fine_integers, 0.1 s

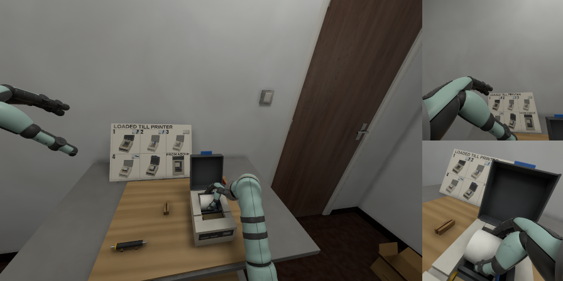R 540 -332 893, 20 48 -85, 93 -38 0, 51, tips 13 7 105, 17 70 105, 3 71 105. L 476 8 1266, 37 -70 -61, -91 -13 -40, 81, tips 13 10 103, 18 -89 104, 3 -89 105. Base. Camera 163 -52 1367, 74 -53 -41, -54 -84 9
53962,-33214,89321,-22936,-15403,-6524,5141,1319,654,10465,1732,6996,10537,306,7113,10526,47640,816,126563,18119,-18963,12340,8060,1268,1025,10334,1784,-8897,10428,339,-8946,10526,0,0,0

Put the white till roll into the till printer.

53944,-33227,89266,-22935,-15399,-6533,3684,1418,2754,10165,1731,5496,10337,306,6413,10426,47608,786,126561,18115,-18966,12345,8060,1267,1025,10334,1784,-8896,10429,340,-8945,10527,-8,-14,-2
